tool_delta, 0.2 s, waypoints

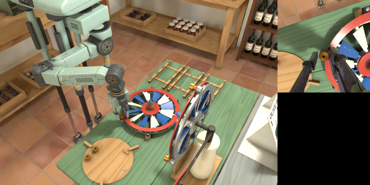R -124 833 724, 0 100 0, 80 0 60, 31. Base. Camera 907, -3 69 72, 100 5 0

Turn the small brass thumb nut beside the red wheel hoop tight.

R500500500500500465482
